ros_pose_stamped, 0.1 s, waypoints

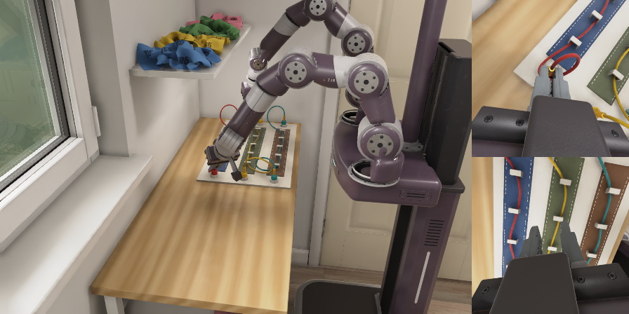R 437 -311 130, 9 -25 -96, -94 -33 0, 30. L 521 2 63, 35 -62 -71, -87 -49 0, 8. Base. Camera 271 1201 713, 13 -88 -46, -99 -15 0
right_pose: {position: {x: 0.4365, y: -0.3107, z: 0.1297}, orientation: {x: 0.808, y: -0.574, z: 0.109, w: 0.078}}
right_gripper: {position: 0.0296}
left_pose: {position: {x: 0.5214, y: 0.0022, z: 0.0632}, orientation: {x: 0.797, y: -0.466, z: 0.332, w: 0.193}}
left_gripper: {position: 0.0076}
base: {forward: 0.0000, left: 0.0000, turn_left: 0.000}

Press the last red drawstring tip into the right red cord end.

right_pose: {position: {x: 0.4360, y: -0.3111, z: 0.1299}, orientation: {x: 0.809, y: -0.572, z: 0.110, w: 0.079}}
left_pose: {position: {x: 0.5215, y: 0.0018, z: 0.0657}, orientation: {x: 0.795, y: -0.468, z: 0.331, w: 0.199}}
left_gripper: {position: 0.0000}
base: {forward: 0.0007, left: 0.0001, turn_left: -0.001}
